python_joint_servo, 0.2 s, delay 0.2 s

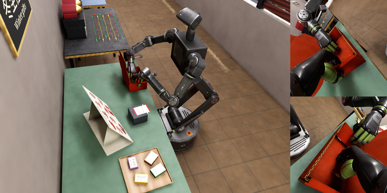R joints 44 47 -54 101 86 -67 -59, 432 -145 18, 14 1 -99, -10 100 -1, 30, tips 15 24 124, 21 67 125, 4 70 126, -13 70 122, -27 72 109. L joints 33 16 -38 111 50 -85 -35, 421 4 60, 21 1 -98, -9 100 -1, 26, tips 17 -28 122, 21 -68 124, 4 -71 124, -12 -77 122, -27 -78 110. Torso joints 380. Base. Camera 726 1330 1198, -20 -70 -68, -97 25 3
right.servo_j([0.759, 0.815, -0.938, 1.769, 1.509, -1.170, -1.035])
right.gripper.move(0.030)
right.move_thumb(0.015, 0.024, 0.124)
right.move_index(0.021, 0.067, 0.125)
right.move_middle(0.004, 0.070, 0.126)
right.move_ring(-0.013, 0.070, 0.122)
right.move_little(-0.027, 0.072, 0.109)
left.servo_j([0.568, 0.288, -0.669, 1.933, 0.868, -1.487, -0.606])
left.gripper.move(0.026)
left.move_thumb(0.017, -0.028, 0.122)
left.move_index(0.021, -0.068, 0.124)
left.move_middle(0.004, -0.071, 0.124)
left.move_ring(-0.012, -0.077, 0.122)
left.move_little(-0.027, -0.078, 0.110)
torso.move(0.380)
base.move(0.000, 0.000, 0.000)

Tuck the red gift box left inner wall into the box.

right.servo_j([0.750, 0.809, -0.951, 1.762, 1.491, -1.164, -1.034])
right.gripper.move(0.037)
right.move_thumb(0.015, 0.025, 0.124)
right.move_index(0.023, 0.082, 0.127)
right.move_little(-0.028, 0.072, 0.109)
left.servo_j([0.628, 0.249, -0.741, 1.867, 0.789, -1.551, -0.563])
left.gripper.move(0.029)
left.move_thumb(0.015, -0.030, 0.122)
left.move_index(0.021, -0.073, 0.125)
left.move_middle(0.004, -0.072, 0.124)
left.move_ring(-0.012, -0.071, 0.122)
left.move_little(-0.027, -0.073, 0.110)
base.move(0.000, 0.000, -0.001)
